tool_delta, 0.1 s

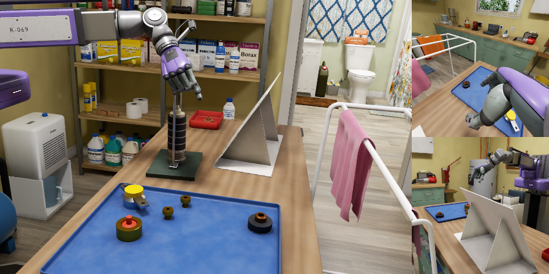R -11 219 945, 52 85 4, 7 0 -100, 44, tips 15 5 122, 15 91 122, 6 36 87, -9 32 78, -18 32 70. Base. Camera 503, 2 34 94, 100 -5 0

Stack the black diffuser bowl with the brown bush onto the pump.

R503541541499501500501t500500500i500500501m500500500r500500499l500500501 B500500500
